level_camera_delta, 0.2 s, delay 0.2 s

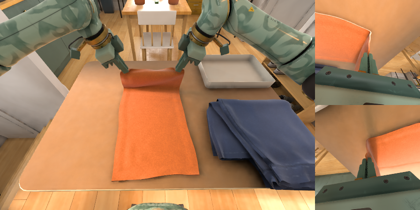R 82 289 398, -33 93 15, -7 13 -99, 3. L -122 287 388, 32 93 20, -18 -14 97, 2. Base. Head 0 53. Camera 405, 0 80 61, 100 0 0

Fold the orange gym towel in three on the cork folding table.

R503498459509472496502 L501499459508527506498 B500500500 E500500
